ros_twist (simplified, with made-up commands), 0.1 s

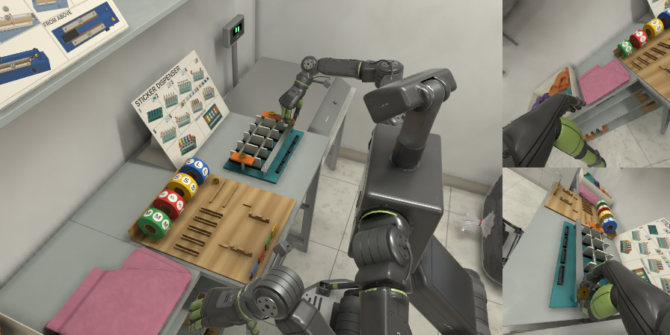R 395 -502 846, -2 1 -100, 51 86 0, 16, tips 13 31 124, 23 63 125, 7 62 125, -10 43 56, -22 41 51. L 310 439 1020, -1 0 -100, -100 0 1, 96, tips 15 12 123, 21 -106 124, 4 -106 125, -13 -107 122, -28 -104 102. Base. Camera 147 783 1792, 23 -70 -68, -95 -31 0

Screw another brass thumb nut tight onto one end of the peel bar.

right_twist: {linear: {x: -0.004, y: 0.001, z: 0.008}, angular: {x: 0.01, y: -0.02, z: -1.77}}
right_gripper: {position: 0.001}
right_thumb: {thumb_x: 0.012, thumb_y: 0.000, thumb_z: -0.003}
right_index: {index_x: 0.000, index_y: 0.000, index_z: 0.000}
right_middle: {middle_x: 0.000, middle_y: 0.000, middle_z: 0.000}
right_ring: {ring_x: 0.000, ring_y: 0.000, ring_z: 0.000}
right_little: {little_x: 0.000, little_y: 0.000, little_z: 0.000}
left_twist: {linear: {x: -0.003, y: 0.000, z: 0.001}, angular: {x: 0.00, y: 0.00, z: 0.00}}
left_gripper: {position: 0.096}
left_thumb: {thumb_x: 0.000, thumb_y: 0.000, thumb_z: 0.000}
left_index: {index_x: 0.000, index_y: 0.000, index_z: 0.000}
left_middle: {middle_x: 0.000, middle_y: 0.000, middle_z: 0.000}
left_ring: {ring_x: 0.000, ring_y: 0.000, ring_z: 0.000}
left_little: {little_x: 0.000, little_y: 0.000, little_z: 0.000}
cmd_vel: {linear: {x: 0.000, y: 0.000}, angular: {z: 0.00}}
